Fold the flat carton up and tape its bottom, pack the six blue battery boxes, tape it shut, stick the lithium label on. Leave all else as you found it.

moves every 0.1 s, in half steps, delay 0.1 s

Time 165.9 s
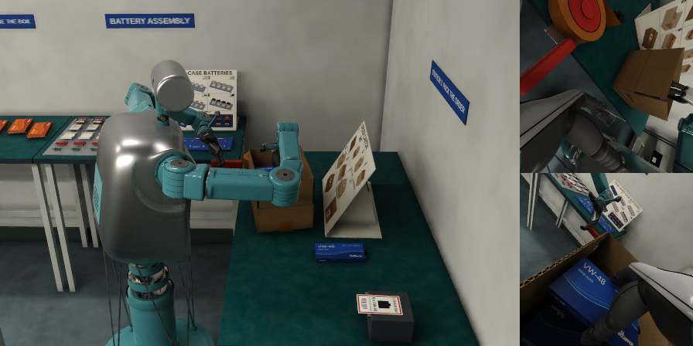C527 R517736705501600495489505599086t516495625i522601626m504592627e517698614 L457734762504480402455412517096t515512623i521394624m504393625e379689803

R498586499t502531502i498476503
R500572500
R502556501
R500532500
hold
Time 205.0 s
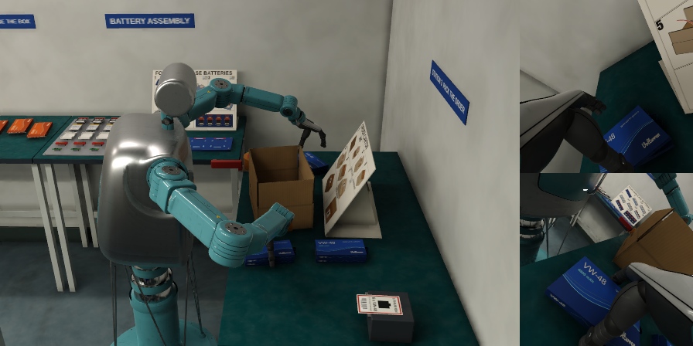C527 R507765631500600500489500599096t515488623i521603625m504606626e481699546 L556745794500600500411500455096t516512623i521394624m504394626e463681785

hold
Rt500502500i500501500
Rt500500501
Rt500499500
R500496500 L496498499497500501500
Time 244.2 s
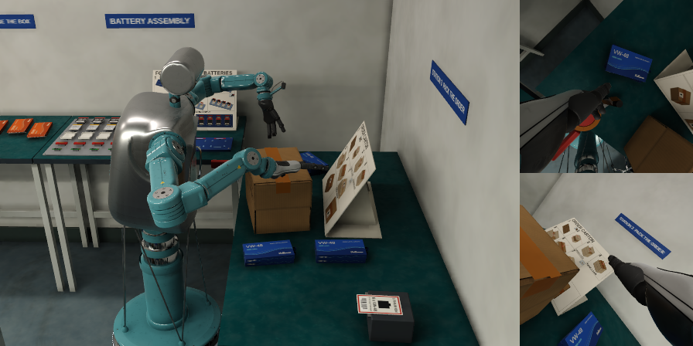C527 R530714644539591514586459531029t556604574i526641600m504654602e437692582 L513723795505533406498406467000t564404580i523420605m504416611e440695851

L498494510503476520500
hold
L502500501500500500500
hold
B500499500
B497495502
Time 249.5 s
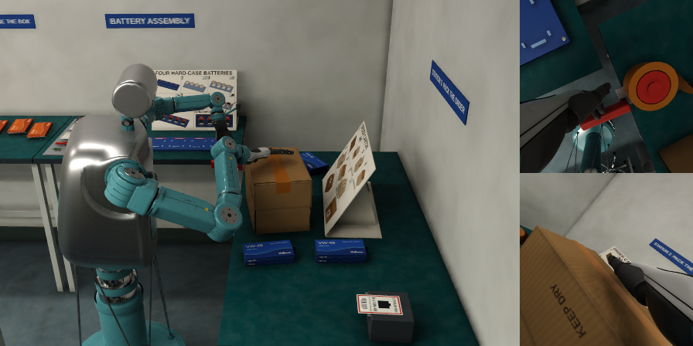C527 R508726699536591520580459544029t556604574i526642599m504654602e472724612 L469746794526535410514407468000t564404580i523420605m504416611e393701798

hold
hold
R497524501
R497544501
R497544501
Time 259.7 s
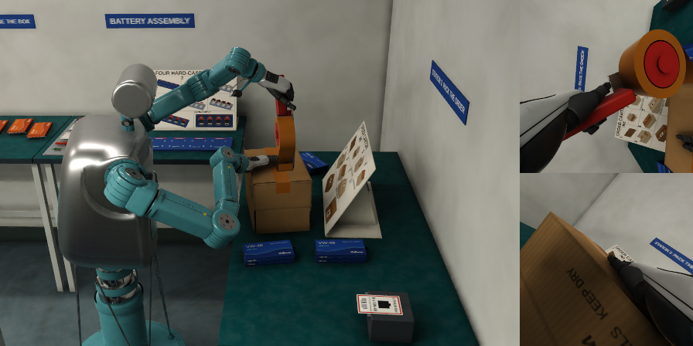C527 R508734699538590521579456543030t557603574i526644597m504653602e470728610 L522659693527579555406510533000t566405579i522457578m505457570e453655729

Rt496501500i500498502 L502510477504500501500
R500512500t496501500i500497503 L505532436515500506500e495488434
R500514500t501500500m501492508 L505552419521502506500e493486422
R500516500 L505564442516502502500e496494454
R499516504 L501570479510500502500e502504490
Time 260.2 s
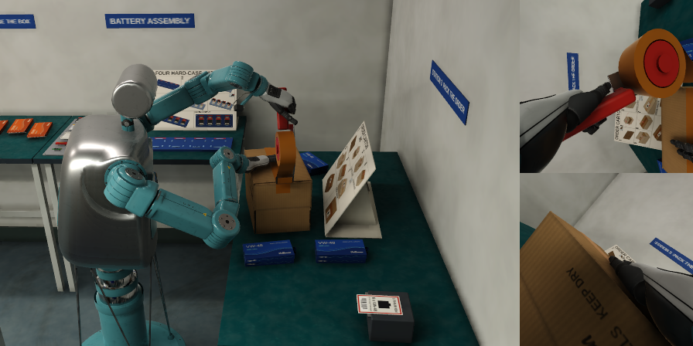C527 R508734699538590521579456543029t555604574i527644596m505654602e470729610 L523668680525572565406502534000t566405579i522457578m505457570e452654717

Rm500492509 L500562504506500502500
L499542521504500501500
L497520542
Rt501499500 L494504555
Rm501492508 L494500560
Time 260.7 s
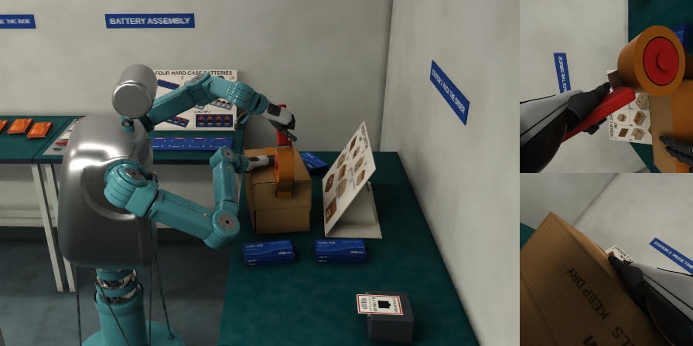C527 R508734699539590521579456542030t555604574i526644596m504654602e470729610 L522678685525569568406500534000t565404579i522457577m505457570e453656722

L496500550m500499493
Rt500500501
Ri500497504m501491509 L501498515
Rt500500501
hold
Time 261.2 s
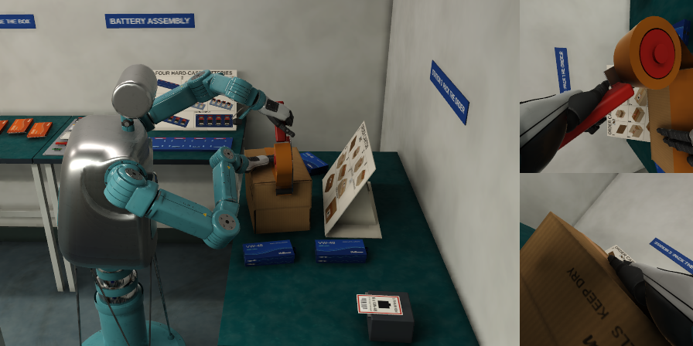C527 R508734699539590521579456543030t556604574i527644596m505654602e470729610 L521678692525571566406501534000t566402576i522456577m505456571e453657732

Rt501499500 L503496510
Rt502499500i500497503m500491509 L503482510
Rt501499500 L501466509
Rt500500501 L501456509502500501500
Ri499497504 L500458511498500499500
L500474522494500500500e490484515
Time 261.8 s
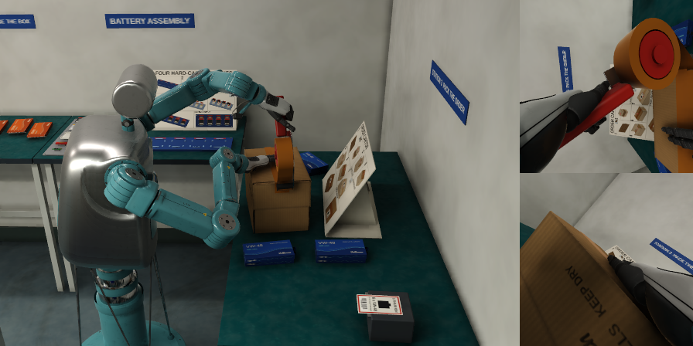C527 R507734700539590522579456543030t557603574i528644596m505653602e470729610 L521672693525572565406502534000t565402577i522457577m505457571e452654731

Rt499500500 L499490532489500500500
Ri499496504 L498504538487500499500i500501494
Rt499500500i499495505 L498512540485500499500
Ri499496504 L498516540485500499500
Rt499501500i499497503 L496516539485500499500i500500493
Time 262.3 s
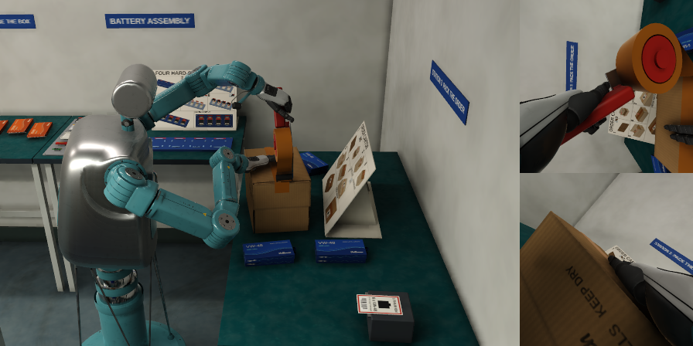C527 R507734700539590522579456543030t555604574i527643597m505653602e470729610 L520671701526579555406508533000t565404578i522458576m505457570e450656743

Rm499492508 L496518539485502499500
L498522540487500499500
Rt500499500 L498524538487500499500
Rt501499500 L499524536487500499500
Ri499496504 L499524536488500498500
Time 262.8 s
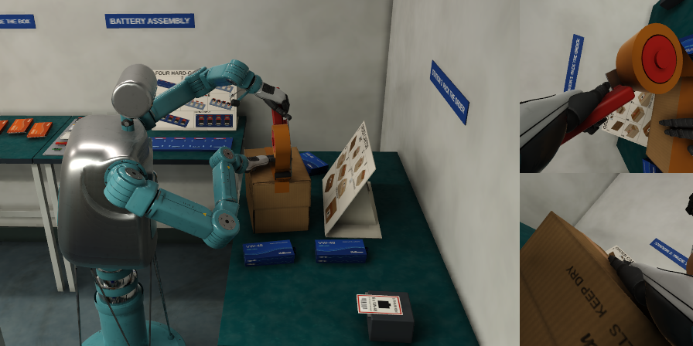C527 R507734700539590521579456543029t555604574i527644596m504653602e470729610 L519676709527585545406513532000t565404578i521458576m505457570e448661754

Rt499500500 L497526537488500498500
Rt500500501m500492509 L497526537487500499500
Rt501500500 L498526538489500500500e481520540
Rt500500501 L499524536490500498500e476518540
Rt501500500m500492508 L499524536490500498500
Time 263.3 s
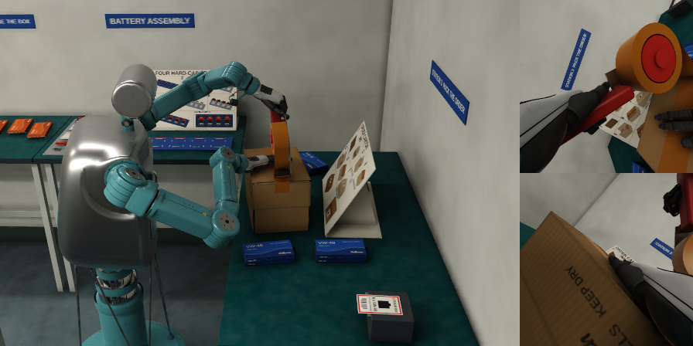C527 R507734700539590521579456543030t555604574i526644596m504654602e470729610 L518682719529591531406520529000t565403578i521458576m505457570e442669769

Ri500496505m500493508 L498522538490500498500
L498524538492500499500
Rt502499500 L497522537492500499500
Rm500488511 L497520535492500499500
Rm500491508 L500514523
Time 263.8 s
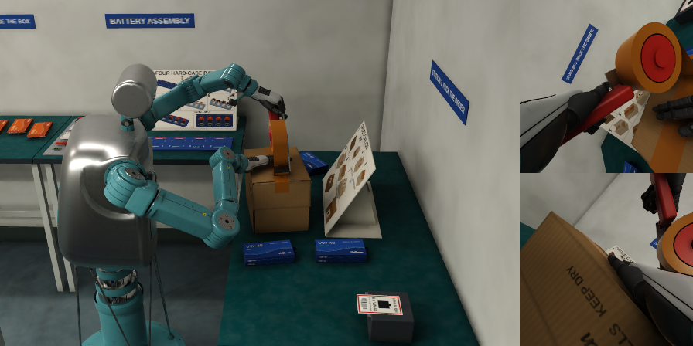C527 R507734700539590521579456543030t556604574i527644597m505654602e470729610 L517688728530593520407524527000t565403578i521458576m505457570e436675778

Rt500500501m499489510
Rm500492507
hold
Rt501500500i499496504
R489504494494496511500t499500500m499491508 L501504503
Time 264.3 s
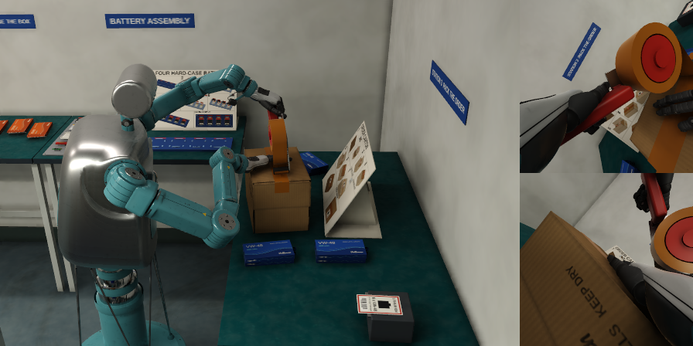C527 R507734700539590522579456543030t557603575i527643597m504653602e470729610 L517689730530594518407525526000t565403578i521458576m505457570e435676779

R468482483491488514500m499491509 L502506505502500501500
R442474474490478515500t498501500 L501506509
R419480465491468514500t498501500m500492507 L501506509503500499500
R411490458492462510500i501502497m501495504 L498506510503500499500
R419496450493460508500t501500500i501504496m501498502 L498506516
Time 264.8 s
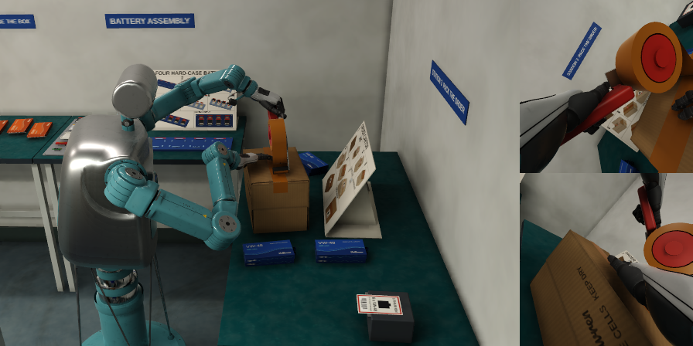C527 R491729692526594523570465562024t556604575i526640601m503646608e471728602 L517690732530594516407526526000t565403578i521458576m505457570e434677780

R446496434493464508500t500500499m502500501e495492417 L499506521503500499500
R483498414493470506500t499500500m502500501e490482391 L499506521503500499500
R512498400496474505500m501500501 L498508529500500500500
R523498395496474505500t494502500m500501500 L495514541496500500500
R537498409497478503500t498501500m499501499 L495520554494500500500
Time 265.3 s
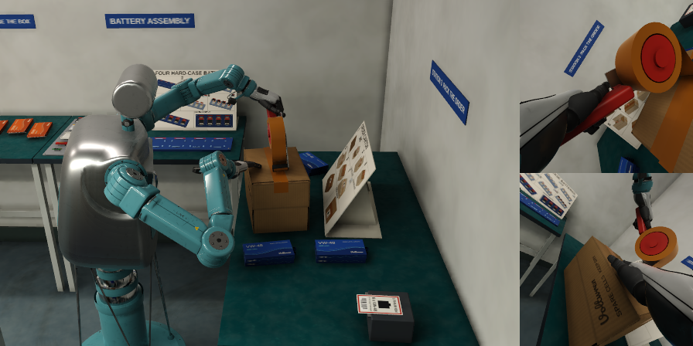C527 R486728670516596524551471581027t554604574i527644597m505649606e466724574 L516692739530595512407527525000t565403578i521458576m505457570e429680785

R556500436499486502500t501500500m499501499 L494522555494500498500
R575504460502494501500m499503497 L496522556494500498500
R585506479504498500500m499503496 L496522556494500500500
R572518491505500498500t501500500 L495522558494500500500e462508520
R537534499506500496500t501500500m500501498 L494522555494500500500
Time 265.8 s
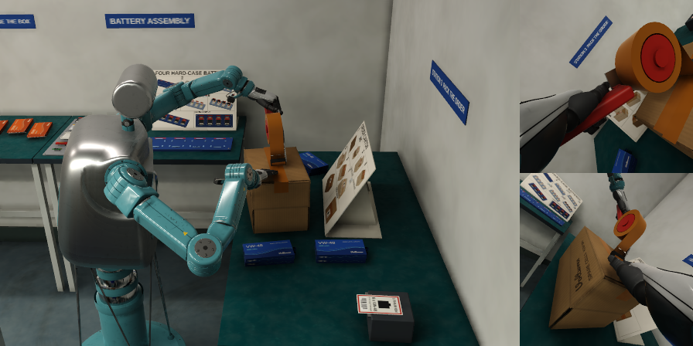C527 R504730660515595528545469583029t556604574i527644597m504652603e462721565 L515697753531595503407530522000t565403578i521458576m505457570e418685791

R508536501506500496500 L494520555493500497500
R500526500 L494524555493500497500
Rt501500500i500498502m500498502 L496526556492498499500
Rt499500500m500496505 L496526554492500499500
Ri500496504m500495506 L495526554492500499500
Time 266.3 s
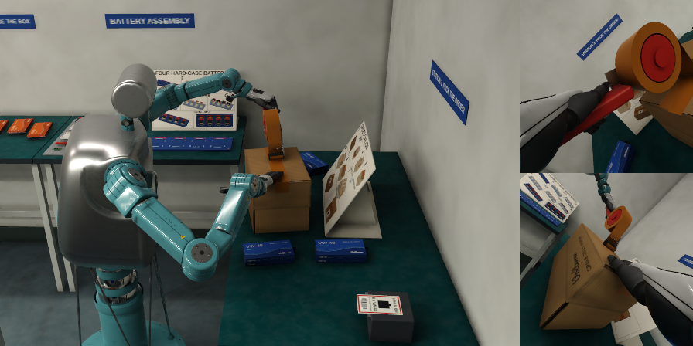C527 R505733661518593532544463582033t557604574i527646593m504657597e459724564 L513703767533594492408534518000t565403578i521458576m505457570e409689795

Rt497501500i500496505m500495507 L495526554492500499500
Rt499500501m500494507 L495526554492500499500
Rt499500501i500495506m500496506 L496526554492500499500
Rt502499500m500494508 L496526554492500499500
Rt501500500i499495506m500493508 L495526554494500500500
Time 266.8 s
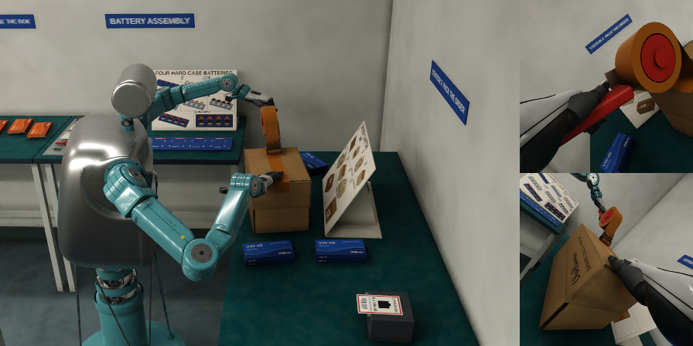C527 R505733661518593533544463582032t555604575i527646594m504657598e459724564 L511709781534592481408537514000t564403578i521458576m505457570e404692797

Ri499495507m500493509 L495524552494500500500
Ri499494507m500492508 L495522552492500499500
L497518548494500498500
Ri500495505 L498512544494500498500
Ri500495506m500493508 L499510532496500499500
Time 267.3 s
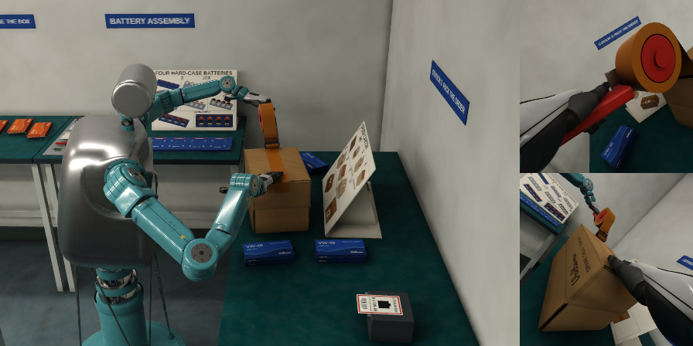C527 R505733661518593533544462582031t556604574i527644596m504655600e459724564 L510714793535589472409539510000t565403578i521458576m505457570e403694797

R499514497i500494506 L501514515497500501500
Ri500493507 L504514501497500501500i501500493m500498493
Ri500494506m500492509 L505514498496498499500i501500493
Ri499494507 L503510499494498498500
Ri499494507m500492509
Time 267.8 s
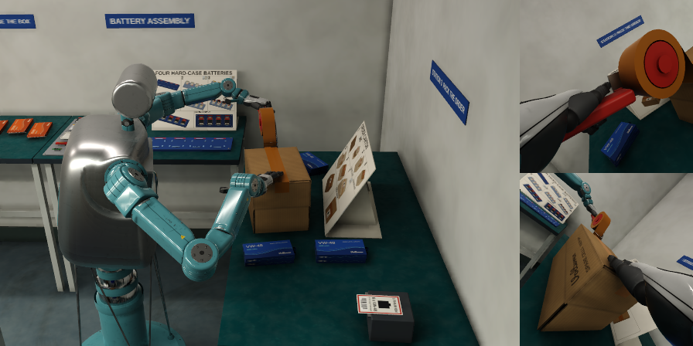C527 R505733661518593533544462582031t556604574i527644596m504655601e459724564 L510719795536589471409540509000t565404579i521459576m505458569e403696797

L500494500496500500500
Li501500492
Ri499493507
Rm500493508 L503498499496500500500
hold
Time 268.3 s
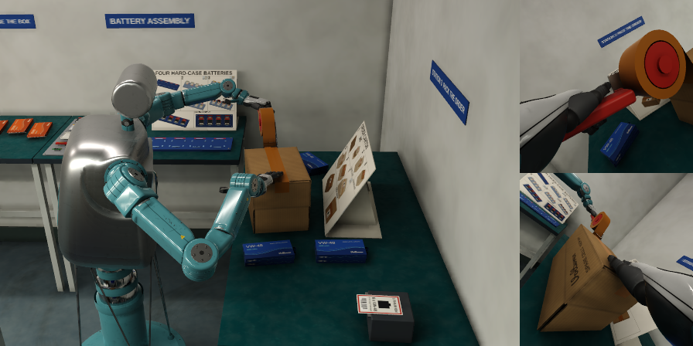C527 R505732661518592533544462581030t556604574i527643597m504654601e459724564 L510718795536588470409540509000t566405579i521460576m505458569e403696796

Rm500493507 L501498498
L500498494
L502498490496502500500
Rm500491508 L502496488
R501500498500500500500m500491509 L500498500497500501500m501498493
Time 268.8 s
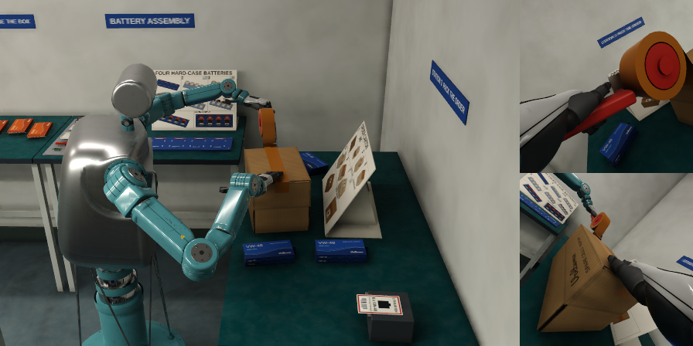C527 R506732661518592533544462581030t556604574i526643597m504654601e459724564 L510718794535588469409540509000t566405579i521460576m504458569e404696796

Ri500494506
Ri500495505m500491508
Rm500493506
R498508499i500498502m500494505
Ri500499501
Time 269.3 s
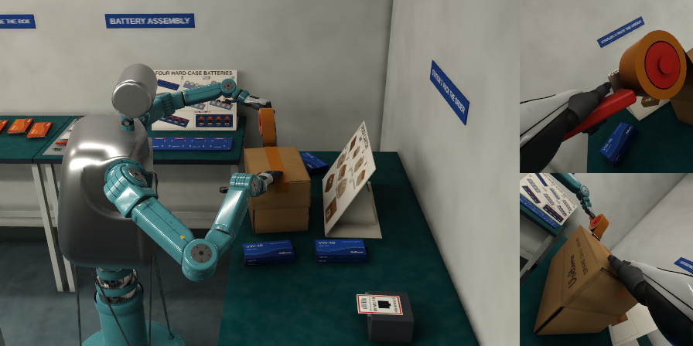C527 R506731661519592535543460581026t556604574i527640600m504650605e459724564 L510718795535589470409539509000t566405579i521460576m505458569e404696796

Ri500500501m500495505
Ri500500501m500495505 L503498499496500500500
Ri500500501m500495505 L503496497495502502500
Ri500501499m500495505 L504494495
Ri500502497m500496505 L502500494496502500500
Ri500501499 L501510496
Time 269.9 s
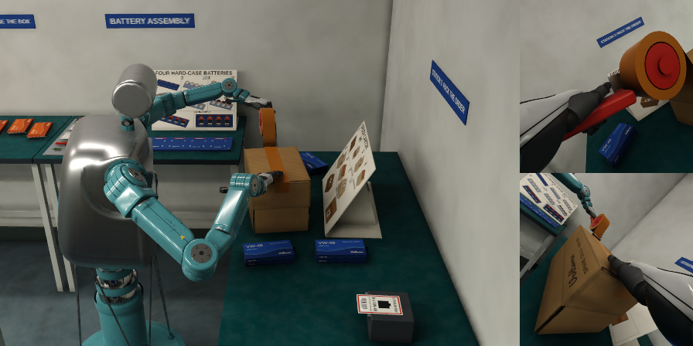C527 R506732661519592535543460581028t556604574i527642599m505651604e459724563 L511718794534589469408539510000t566405579i521460576m505459568e405696796

Ri499500500m500497504 L500516496
Rm500498502 L501516496
Ri500502497m500498502 L500516496
Rm500498502 L500514496
Rm500499501 L500508496
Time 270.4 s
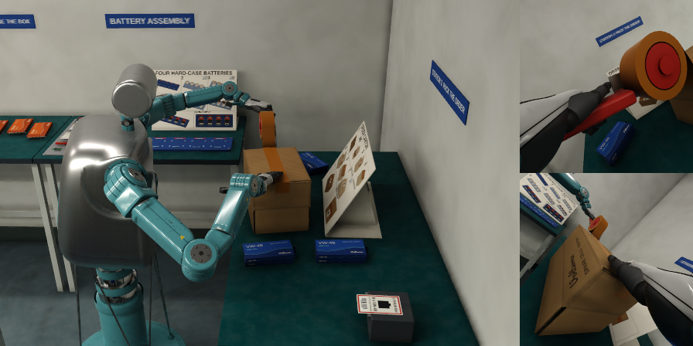C527 R506732661519592535543461581029t556604574i526643598m505652604e459724563 L511722794534588468408539510000t566405579i521460576m505459568e405698796

Ri501500500
Ri500499501 L501500498
Rm500499502
hold
Rm500498502 L500500496
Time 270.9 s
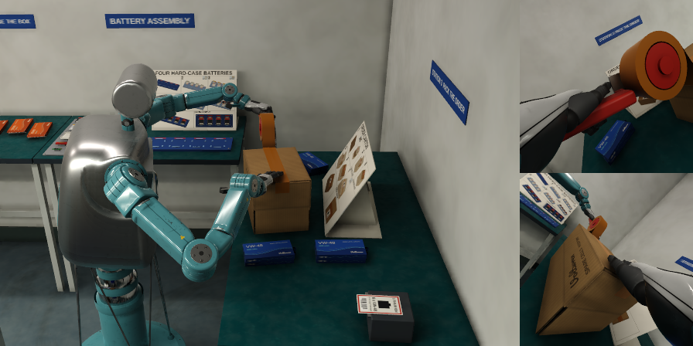C527 R506732661519592534544461581030t556604574i527643597m504654602e459724564 L511723794534588468408539510000t566405579i521460576m505459568e405698796

R500504500m500496504 L500502496
R500506500m500498501 L500506496
L501506496
R501510498 L499506508
Rm500499499 L497506531
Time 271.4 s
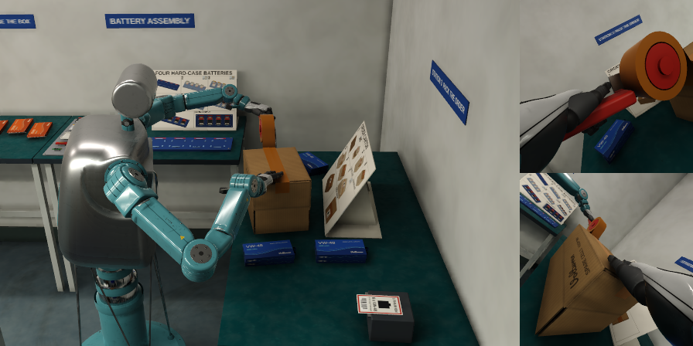C527 R506732661519592535543460581029t556604574i527643597m504653603e458724563 L511725794534588468408539510000t566405579i521460576m505459568e405699796

Rm500499499 L495500554
Rm500499499 L493490564499500502500
Rm500494504 L494470566502500501500
Rm500498499 L494452566506500502500
Rm500495502 L494442566506500502500
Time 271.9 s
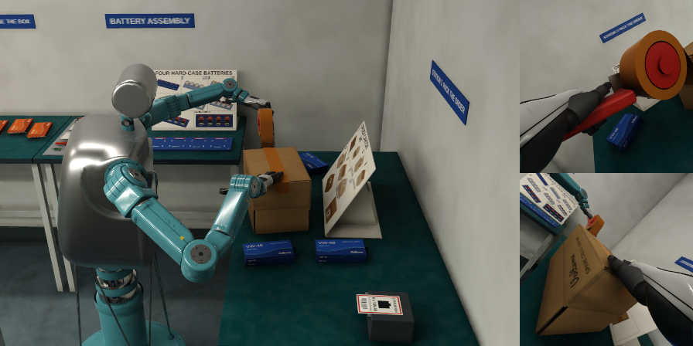C527 R506733661519592535543460581030t556604574i527644596m504654601e458724563 L510720811534589470408538511000t566405579i521460576m505459568e412697794

Rm500497500 L493442564506498500500
Rm500498501 L495452554506498500500
L495472530
Rm500498502
Ri500498502m500498503 L500498500
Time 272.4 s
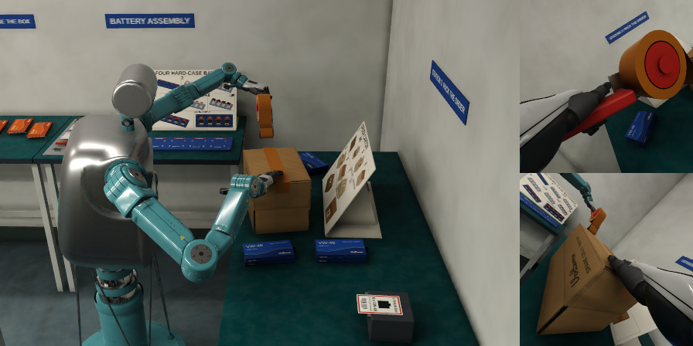C527 R506733661519592534543461581030t556604574i527645595m504653599e459724563 L508711821534591475408538513000t566405579i521460576m505459568e422688789

Ri500498503 L500498500497500501500
Rm500498504
Rm500498504
Ri500497503m500497504
Rm500497504
